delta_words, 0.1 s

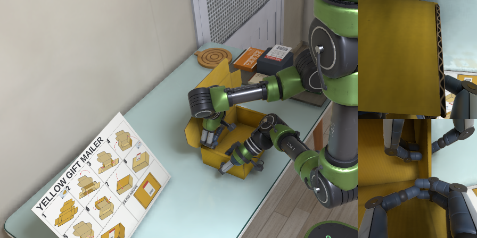R -27 1023 1042, -9 100 -2, -58 -7 -81, 0, tips 0 -5 126, 12 4 130, -12 4 130. L 1 1074 999, -56 72 41, -58 2 -82, 12, tips 0 18 127, 12 -11 130, -12 -10 129. Base. Camera 1114, -9 65 76, 99 14 0

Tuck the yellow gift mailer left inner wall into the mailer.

R near 1t500499501i500501500m500501500 L down 2 tipaway 0 close 1t500499500i500501500m500501500 B500500500
